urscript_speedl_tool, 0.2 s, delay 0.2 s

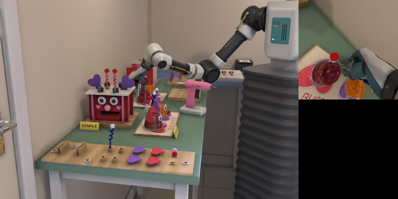R -56 390 1549, 11 98 15, -97 8 22, 12, tips 15 28 125, 15 66 126, 6 43 74, -10 40 66, -21 39 60. Base. Camera 434, 0 27 96, 100 0 0

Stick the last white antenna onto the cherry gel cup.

speedl(in_tool([0.000, -0.002, 0.010, 0.00, 0.00, 0.00]), a=5)
rq_move(224)
set_thumb([0.000, 0.000, 0.000])
set_index([0.000, 0.000, 0.000])
set_middle([0.000, 0.000, 0.000])
set_ring([0.000, 0.000, 0.000])
set_little([0.000, 0.000, 0.000])
set_base([0.000, 0.000, 0.00])
